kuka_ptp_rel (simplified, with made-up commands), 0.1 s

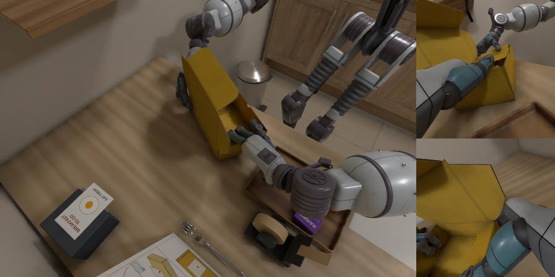R joints 30 36 -21 108 65 -48 44, 643 -101 840, -9 84 -54, 99 -1 -17, 106, tips 36 -5 152, 29 120 155, 6 121 155. L joints 41 38 -28 91 102 -64 -65, 630 137 786, -3 -47 -88, -25 86 -45, 0, tips 83 -120 94, 33 -98 128, 7 -104 136. Torso joints 489. Base. Camera 901 369 1381, -28 -48 -84, -86 50 0

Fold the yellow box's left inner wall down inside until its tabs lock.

R: GRIP(91.1)
L: SET_thumb({thumb_x 0.5, thumb_y 1.0, thumb_z 0.7})
